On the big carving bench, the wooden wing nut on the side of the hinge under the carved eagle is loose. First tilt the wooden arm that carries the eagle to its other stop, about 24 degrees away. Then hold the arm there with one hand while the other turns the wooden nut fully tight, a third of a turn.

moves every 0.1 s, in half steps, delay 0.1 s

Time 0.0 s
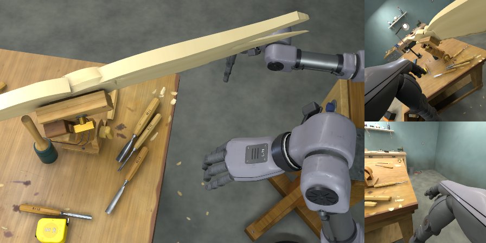C563 R537763434457584467431493572096t515488623i526605624m505606625r484606622l460602603e652718408 L537688323500600500599500485096t515512623i526395624m505394625r484394622l460398603e597702282

hold
Rt507504501i500503499m500501500
Rt537527501i501509496m500509499r500504499
Rt558557487i503525486m500522495r499514495l499505497
Rt551582467i504532477m500539482r497528485l498510493
Rt512589453i504530475m500536479r497531480l496517486
Rt486563463i502516485l496517484
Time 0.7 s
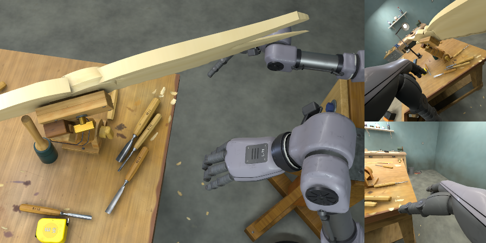C563 R537763434457584467431493572066t579554604i529632609m505638615r482627613l459609599e652718408 L537688323500600500599500485096t515512623i526395624m505394625r484394622l460398603e597702282

Ri501505495m500508493r499509492l498507493
Rt487510496i500499502m500499500l500502498
Rt494494506i497474520m500478515r501489509l500499501
Rt492479512i494441528m500425517r505449520l505477514
Rt482464511i492419520m500400482r508409497l513437509
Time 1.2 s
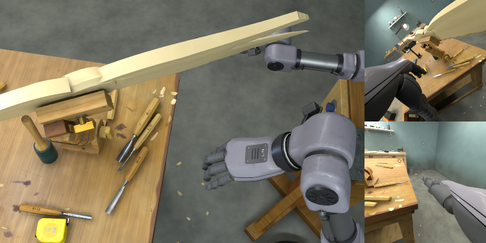C563 R537763434457584467431493572020t558598580i528627613m505638614r481635607l457619590e652718408 L537688323500600500599500485096t515512623i526395624m505394625r484394622l460398603e597702282

Rt470455502i493433505m500420455r507414458l516422477
Rt471463495m500465454r503450447l511445458
Rt480476493i499486497l504479464
Rt492491496i500496499r500499490
Rt496497498r500500497l500500495
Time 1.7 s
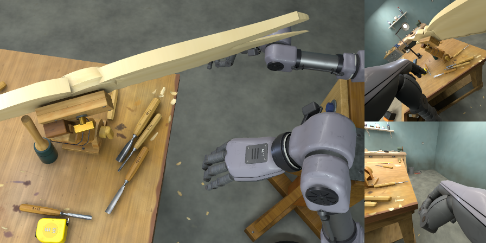C563 R537763434457584467431493572000t524547582i521550625m505544575r489540568l473537564e652718407 L537688323500600500599500485096t515512623i526395624m505394625r484394622l460398603e597702282

R499500498t498498499i500498499l500501497 L497502507506496499500t500497501i500503501m500504500r500504500l501503501
R500502496500496500500 L492506514516488492500t500493501i499507501m500507500r501507500l501505503
R500504493501494502500t499499499i500499500l500500499 L487508524529478487500t500490501i499510501m500510500r501510500l502507503
R499504491503492501500 L482510532541470482500t500494501i500504500m500502500
R500504488503492501500 L479512536546466479500t500491502i500505501m500504500r501506500l501505502
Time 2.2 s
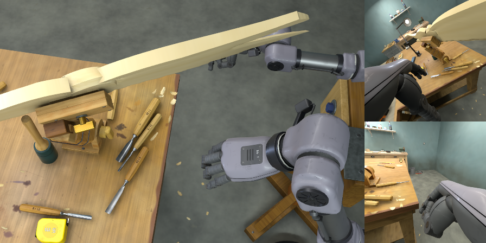C563 R537763433457584466429492569000t521544581i520548625m505544575r489540566l473538560e652718407 L535690327506598517600494497086t515504624i525403626m505402625r485402622l462404606e596702283

R500504488501492502500 L479512536547464477500t500499500i500501500m500502500r500501500
R500504488501490502500 L478510534545462473500t500498500i500503500m500505500r500502500
R500504488501490502500 L478508534544460472500t500501499
R498504489501492502500 L478506530542462473500t500497500
R500504488504492502500 L479506527541462471500t500484501i500507501m500505500
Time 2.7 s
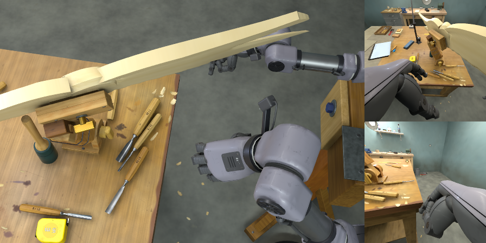C563 R536764430459584464423490563000t521544580i520547624m505544575r489540566l473538560e652718407 L530692339515579560591466523079t515500625i525406626m505406625r485406622l462408608e596702285

R500504488504490502500 L479504524540462469500t500500499i500501500m500501500
R500504488501490502500 L478504522539462467500t500495500i500503500m500502500
R500504488501492502500 L477506521538462466500t500508499i500497499m500498500l500502501
R500504488502492503500 L476506519537462464500
R500504488502492503500 L477506516536462462500l500501501
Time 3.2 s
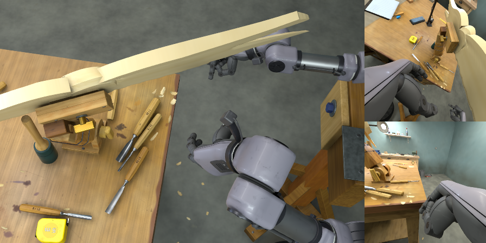C563 R536765426460584463418486556000t521544580i520547624m505544575r489540566l473538560e652718406 L523692346508547588564430532072t515496625i525409626m505408625r485406622l463408608e595701287

R499502491502492503500 L478506513533462462500l500499500
R500502488502492503500 L478508513534462459500l500498499
R500502488504492502500 L477508512533464457500t500501500
R500502488504492502500 L479510508531466458500
R498502489503492505500 L478510506529466459500
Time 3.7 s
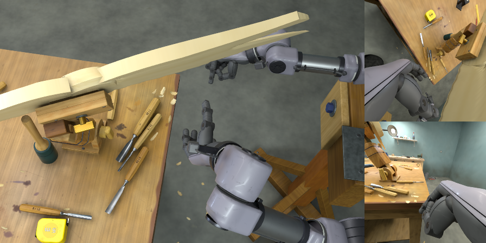C563 R536766423461584462415482549000t521544580i520547624m505544575r489540566l473538560e653718406 L516693350487518597520404521077t515499625i525407625m505407625r485406622l462408608e594701288

R500502488503492505500 L478512506529464455500
R498502489502492503500 L480512505528466453500
R498502489502492503500 L479514503528466453500
R498502489503492505500 L480516502526468454500
R500502488503492505500 L482516501526470454500
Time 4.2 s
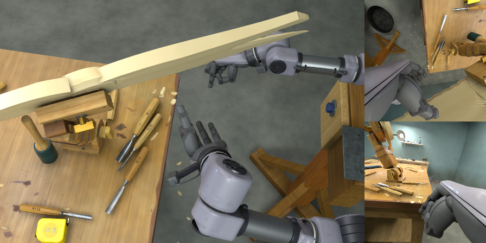C563 R536767420460583462412477542000t521544580i520547624m505544575r489540566l473538560e653718406 L509696352460504591474404493078t515500625i525407625m505407625r485406622l462407607e594701290

R498500489503492505500 L482516501525470452500
R498500489503492505500 L484518500524470451500
R499500491503494505500 L486520499524470451500
R500502488503494505500 L486522499525470448500
R498502489505494504500 L487522501525472448500
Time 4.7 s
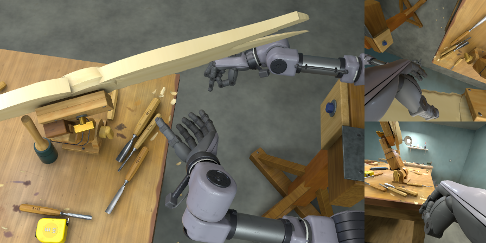C563 R536767417459583462411472535000t521544580i520547624m505544575r489540566l473538560e653718405 L504701351438509578440431460078t515500625i525407625m505407625r485406622l462407607e593701292

R498500489505494504500 L488522500523474449500
R498500489503492505500 L490524499525474448500
R498500489503492505500 L491522501523476449500
R499500491504494507500 L491522501522476447500
R498498489504496507500 L493522500523476449500
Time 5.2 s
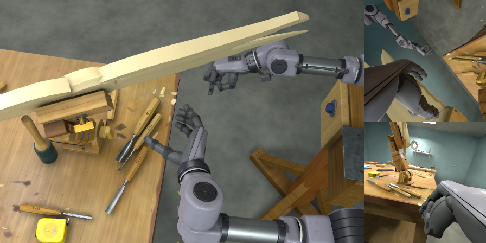C563 R535767414457582462410466528000t521544580i520547624m505544575r489540566l473538560e653718405 L501708351429527565430477433078t515500625i525407625m505407625r485406622l462407607e592700293

R498500489503494505500 L495524499524476446500
R498500489503494505500 L495522499522478447500
R498498492504494507500 L493520500524478446500
R498500489504494507500 L496522500524480446500
R499500491504496507500 L498522501524480446500
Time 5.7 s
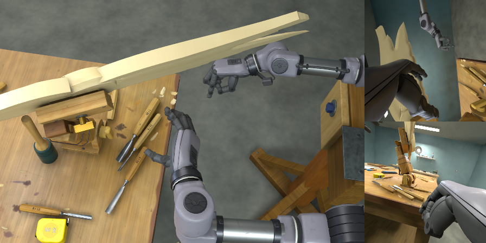C563 R534767411454581463411460522000t521544580i520547624m505544575r489540566l473538560e654718405 L499715351436550558448527419078t515500625i525407625m505407625r485406622l462407607e591700295

R498498489504496507500 L498518501521482450500
R498498489506496506500 L497518499521484453500
R498498492506496506500 L497516499520484455500
R498498492504496507500 L497516499519484458500
R499500491504496507500 L498516501518486461500
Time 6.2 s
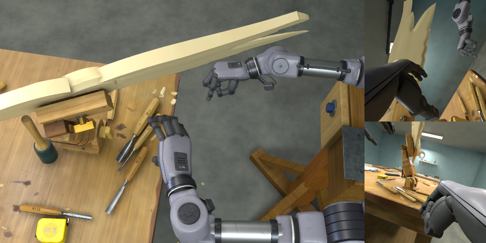C563 R534766409451580465413453516000t521544580i520547624m505544575r489540566l473538560e654718404 L499720351454564561482560422078t515500625i525407625m505407625r485406622l462407607e591700296

R499500491504496507500 L498514501516488465500
R498498492504496507500 L499510498515490467500
R498498492506496506500 L499510498515490467500
R498498492506498506500 L497510499515490470500
R498498492505498509500 L497510499513492471500
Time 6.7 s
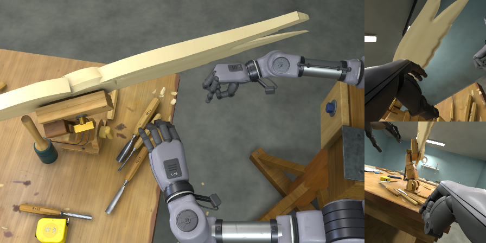C563 R533766407447578468416447511000t521544580i520547624m505544575r489540566l473538560e654718403 L499724351469567567513573433078t515500625i525407625m505407625r485406622l462407607e591700297

R499498491505498509500 L499510498511492472500
R498498492506498506500 L497508499512492474500
R498498492506498506500 L499508498513492476500
R496496493507498508500 L496508498513492476500
R499498494506498506500 L497508499512492477500
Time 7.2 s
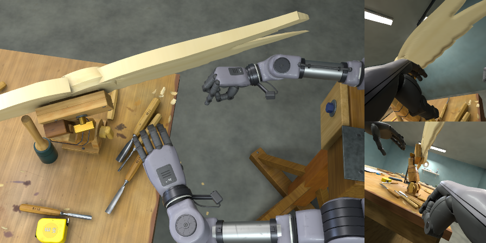C563 R532765405442576471419441506000t521544580i520547624m505544575r489540566l473538560e655718403 L499726351481565574537574444078t515500625i525407625m505407625r485406622l462407607e590699298

R499498494506498506500 L497508499512494477500
R499496494507498508500 L499508498512494477500
R498496492505500509500 L498506497511494479500
R499496494504500507500 L498508497511494479500
R497498495506500506500 L496508498511492479500
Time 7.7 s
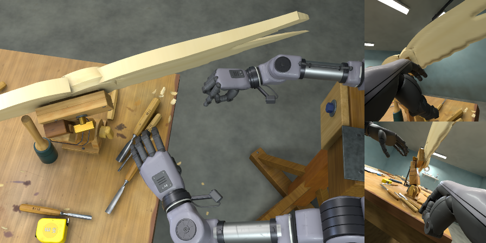C563 R531764403437574475423436502000t521544580i520547624m505544575r489540566l473538560e655718402 L499728350490560580556570455078t515500625i525407625m505407625r485406622l462407607e590699298

R497496495508500505500 L497506499511492479500
R497496495506500506500 L499508498511494479500
R497496495507500508500 L498508497511494479500
R497496495507500508500 L496506498511494479500
R499496494506500506500 L496506498511494479500
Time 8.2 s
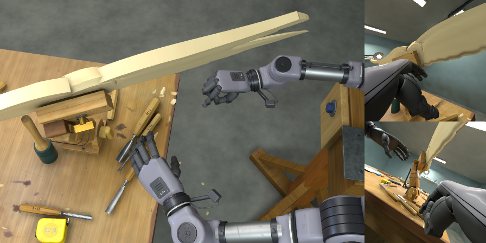C563 R530763402433572480427431497000t521544580i520547624m505544575r489540566l473538560e655718402 L498730350497552585572561466078t515500625i525407625m505407625r485406622l462407607e590699299

R497498495508502505500 L496508498511494479500
R497498495508502505500 L498508497511494479500
R498496497506502506500 L497508495513494478500
R498496497506502506500 L497510495513494478500
R498496497508502505500 L495508496511492479500
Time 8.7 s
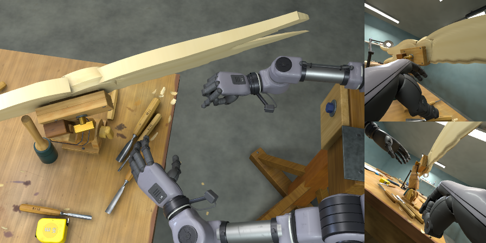C563 R530762401429569486431428494000t521544580i520547624m505544575r489540566l473538560e656718401 L498732349502542591585548476078t515500625i525407625m505407625r485406622l462407607e589698299

R498496497508502505500 L498508497510494482500
L499506498509496488500
R500500500501500502500 L497502499503498493500
hold
hold
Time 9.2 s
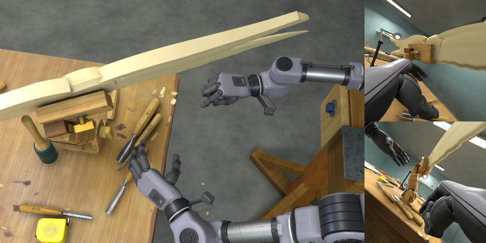C563 R529762400427568490433426492000t521544580i520547624m505544575r489540566l473538560e656718401 L497733349503535593591538483078t515500625i525407625m505407625r485406622l462407607e589699300

hold
B502503499
B505510495
B511520491
B517529486
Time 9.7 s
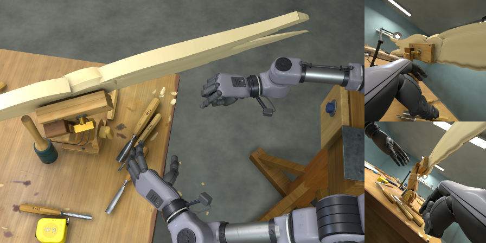C563 R527762399427568491433426493000t521544580i520547624m505544575r489540566l473538560e654718397 L494733347504536593591538482078t515500625i525407625m505407625r485406622l462407607e586699297

L498498497 B522538482
B525544479
B528549477
B530553475
B533557473
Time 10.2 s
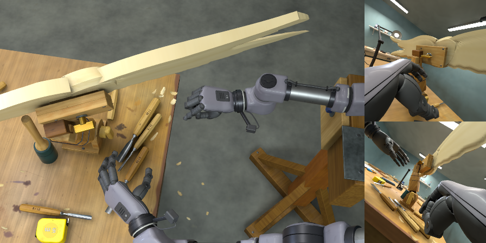C563 R513762387426567497433426498000t521544580i520547624m505544575r489540566l473538560e639718376 L476733339512536593589538474078t515500625i525407625m505407625r485406622l462407607e563699281

B533557473
B531554475
R502500503502500499500 B530552475
R499500498 B527547478
B524541480
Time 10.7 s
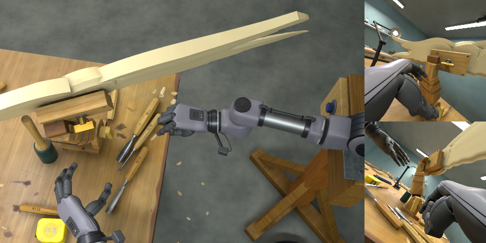C563 R494762375426568504433426504000t521544580i520547624m505544575r489540566l473538560e619718351 L453733331521536591586538465078t515500625i525407625m505407625r485406622l462407607e534699265

B519532484
B514525488
B508516493
hold
hold
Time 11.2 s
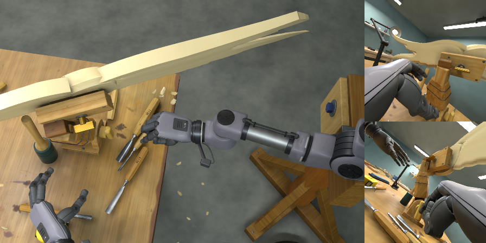C563 R487762371427568507433426507000t521544580i520547624m505544575r489540566l473538560e610718342 L443733328524536590584538462078t515500625i525407625m505407625r485406622l462407607e522699259

hold
hold
hold
hold
hold
R497498499 L499496503504498495500
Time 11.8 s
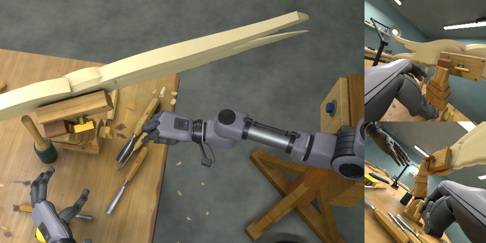C563 R487762371427568507433426507000t521544580i520547624m505544575r489540566l473538560e611718343 L444733328524536590584538462078t515500625i525407625m505407625r485406622l462407607e523699259

R494494501503500501500 L497494507510494489500
R492490502505498501500 L496492509516490484500
R489486502507498503500 L496488512521488480500
R488486503507498503500 L496488512523486479500
R488488503507498503500 L493490509522486478500
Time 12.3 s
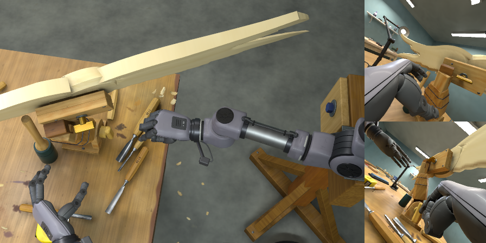C563 R485759372425566509434425503000t521544580i520547624m505544575r489540566l473538560e609718343 L443730331520518596592530476078t515500625i525407625m505407625r485406622l462407607e525700262

R489488502507498503500 L495492508522488475500
R489486502505498501500 L495494508523488477500
R488484503505498501500 L496494505523488477500
R488486503507498503500 L495496503522490478500
R489488502507500503500 L497498502522490478500
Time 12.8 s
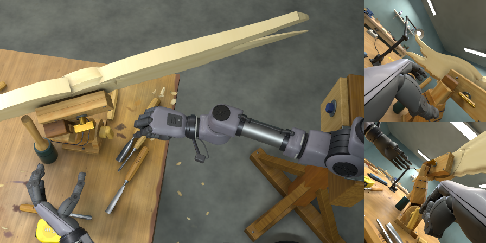C563 R482755372424564511436423497000t521544580i520547624m505544575r489540566l473538560e607718344 L441727333510493599599511490078t515500625i525407625m505407625r485406622l462407607e530702266

R489488502507500503500 L497500502522490478500
R494490501505498501500 L498502501517492482500
R497492502 L496500500512494488500
L498500501
R497498499 L500500500501500497500
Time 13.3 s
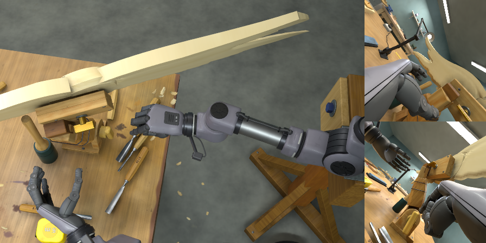C563 R480753373423562513437423494000t521544580i520547624m505544575r489540566l473538560e605717344 L440726333502479598600498497078t515500625i525407625m505407625r485406622l462407607e532703269

hold
hold
L502498515
L503494528
L502490543
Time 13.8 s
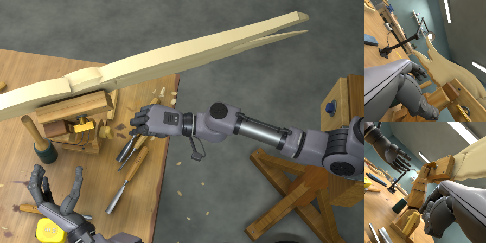C563 R480753373423562513437423494000t521544580i520547624m505544575r489540566l473538560e605717344 L440726336502479598600497497078t515500625i525407625m505407625r485406622l462407607e533703270

L502488550
L501488553
L503490552
L502490546
L500492539
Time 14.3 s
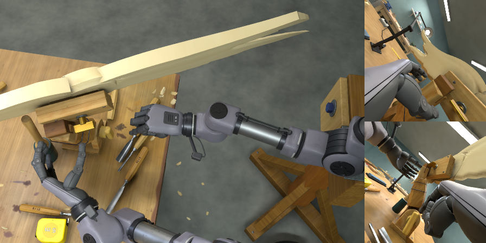C563 R480752373423562513437423494000t521544580i520547624m505544575r489540566l473538560e605717344 L441723349502479598600497497078t515500625i525407625m505407625r485406622l462407607e531699279

L499494529
L499496517
L501498509
hold
L500500500
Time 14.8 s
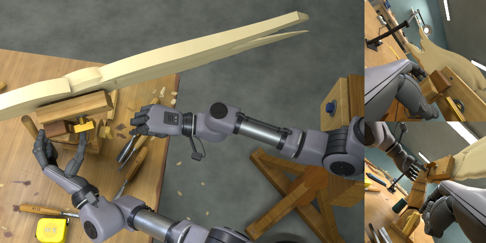C563 R480753373423562513437423494000t521544580i520547624m505544575r489540566l473538560e605717344 L441722354502479598600497497078t515500625i525407625m505407625r485406622l462407607e529696282

Lt500499500i500502500m500502500r500502500l502508502
Lt500496500i500505500m500505500r500505500l502511502
hold
Lt500496500i500505500m500505500r500505500l501506500
Lt500496500i500505500m500505500r500505500l501505500
Lt500496500i500505500m500505500r500505500l501505500
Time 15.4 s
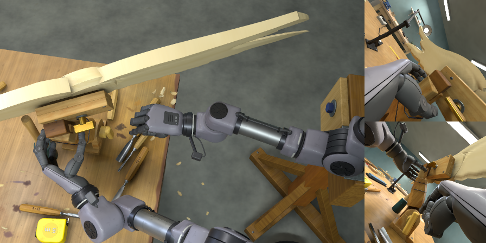C563 R480753373423562513437423494000t521544580i520547624m505544575r489540566l473538560e605717344 L441722354502479598600497497068t515496625i524413625m505413625r486412622l465419609e529696282

Lt500496500i500505500m500505500r500505500l501505500
Lt500496500i500505500m500505500r500505500l501505500
Lt500496500i500505500m500505500r500505500l501505500
Lt500496500i500505500m500505500r500505500l501505500
Lt500496500i500501500m500505500r500505500l501505500
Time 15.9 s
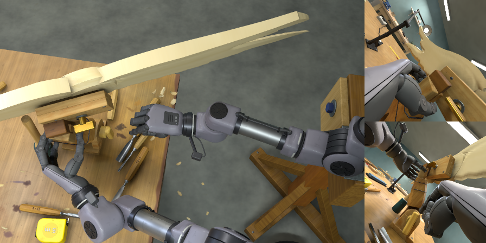C563 R480753373423562513437423494000t521544580i520547624m505544575r489540566l473538560e605717344 L441722354502479598600497497055t515490625i523420625m505420625r486420622l466427609e529696282

Lt500495500m500505500r500505500l501505500
Lt500495500i500499500m500501500r500499500l501505500
L503500501501500502500t500495500r500499500l501505500
Lt500499500m500499500l501505500
L501500502500500500500t500489499i500506500m500505499r500502500l499494500
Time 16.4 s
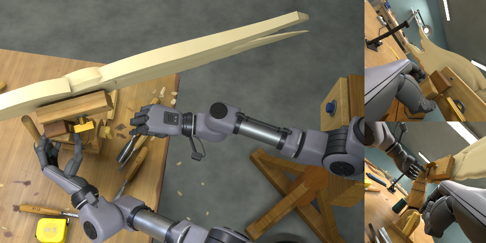C563 R480753373423562513437423494000t521544580i520547624m505544575r489540566l473538560e605717344 L441722354502479598600498498048t515484625i523420625m505422626r486421622l468433609e529696282

Lt501478495i499513498m500509497r500504499
Lt502469491i499517497m500512497r500506499
hold
Lt503469491i499517497m500513497l500502500
Lt503470492
hold
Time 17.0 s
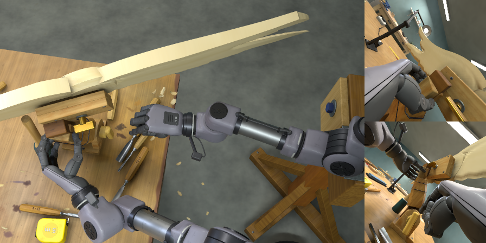C563 R480753373423562513437423494000t521544580i520547624m505544575r489540566l473538560e605717344 L441722354502479598600498497043t515481624i523422625m505424626r486422622l467429609e529696282

hold
R498502501 L500498504497498499500
R497502499 L501494509496498500500
R493502500 L503490517491500501500
R491504501 L504486526489500502500
R488504503 L506480536488500503500
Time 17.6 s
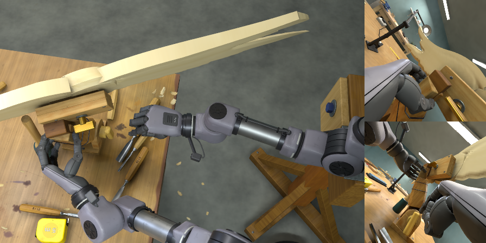C563 R478753372423562513437423494000t521544580i520547624m505544575r489540566l473538560e604717344 L441722354502485599600498498044t515482624i523422625m505424626r486422622l467429609e532699281

R487504505 L507474547483500503500
R486504504 L506474552481500504500
R488504503 L506476552483500503500
R487506501 L508478551481500504500
R486506504 L508480551481500504500t503469491m500511497r500504499
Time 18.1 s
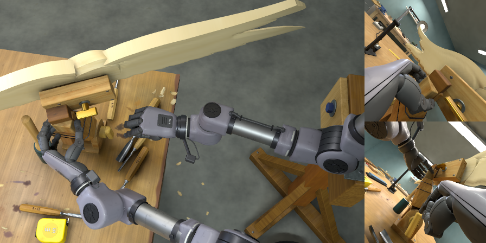C563 R475755372423562513437423494000t521544580i520547624m505544575r489540566l473538560e600717346 L442718362502500600600500498044t515482624i523422625m505424626r486422622l467429609e535700283

R486504504 L507484550480500502500
R488504503 L506486545482500501500
R488506500 L506490541485500502500
R488504500501498502500 L505492539485500502500
R489504502 L504494535485500502500
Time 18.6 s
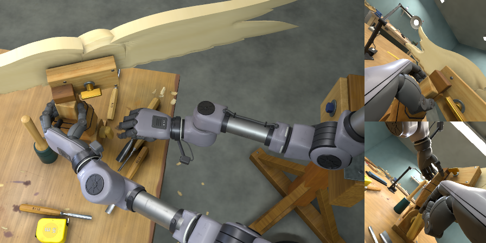C563 R471756372423562513437423494000t521544580i520547624m505544575r489540566l473538560e597716349 L443715372502517599600502497044t515482624i523423625m505424626r486422621l467429609e535698286

R492504502 L504496530488500503500
L503496524492498502500
R497500502 L503498521494500501500
L503498521496500500500
hold
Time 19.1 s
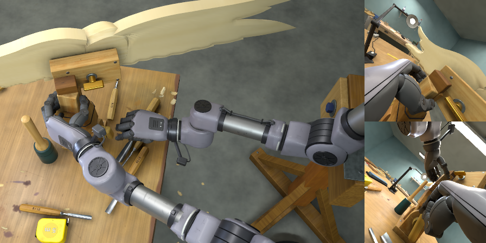C563 R470757371422562513437423493000t521544580i520547624m505544575r489540566l473538560e595716350 L444715375502526597600503497044t515483624i523423625m505425625r487423621l467429609e534697286

hold
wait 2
R500498507
R502498511
hold
R501498509
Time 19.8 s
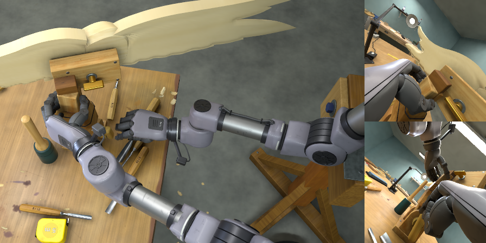C563 R470757372422562513437423493000t521544580i520547624m505544575r489540566l473538560e596716351 L444715375501526597600503498044t515483624i523423625m505425625r487423621l467429609e534697286

hold
hold
R491502505
R484508508502502499500
R477510509
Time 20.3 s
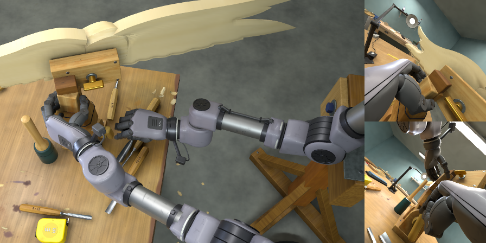C563 R468758372423562513437423493000t521544580i520547624m505544575r489540566l473538560e594715352 L444715375501526597600503498044t515483624i523423625m505425625r487423621l467429609e534697286

R473514509
R471516510
R474514515
R487506522
R497498525
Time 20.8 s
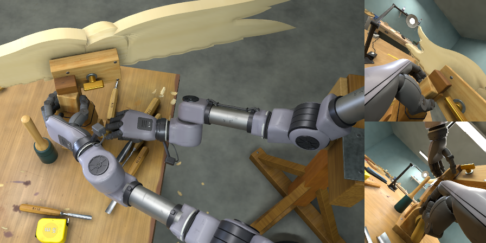C563 R462761374423562514437423493000t521544580i520547624m505544575r489540566l473538560e585712359 L444715375501526597600503498044t515483624i523423625m505425625r487423621l467429609e534697286

R501494525
R502492531502502499500
R503492533
R503494533
R503496536
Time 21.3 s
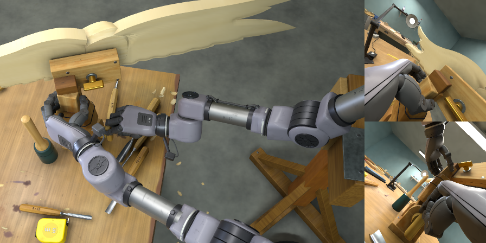C563 R462761377423562513437423494000t521544580i520548625m505544575r489540566l473538560e586712360 L444715375502526597600503497044t515483624i523423625m505425625r487423621l467429609e534697286

R503498536
R503500536
R502502534
R502506534i500497499
R503508533
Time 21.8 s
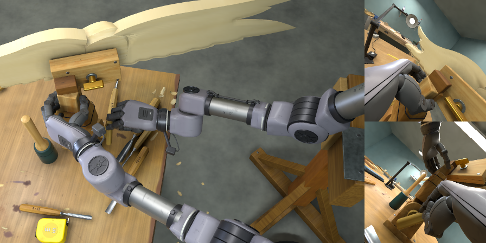C563 R463761381423562513437423494000t521544580i521548625m505544575r489540566l473538560e586711363 L444715375502526597600503498044t515483624i523423625m505425625r487423621l467429609e534697286

R504510530
R503512528
R502516527i500496499
R504518526
R504520523i500494498
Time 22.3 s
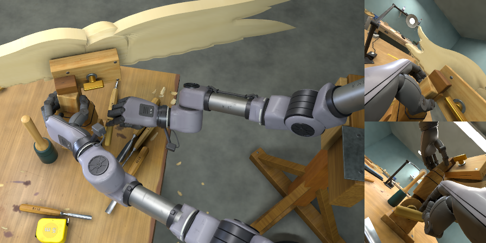C563 R463762384422562514437422494000t521544580i521551626m505544575r489540566l473538560e584710367 L444715375501526597600503498044t515483624i523423625m505425625r487423621l467429609e534697286

R504522519
R503522517
R503524512i499492497
R502524508i499491497
R505524504i499490496
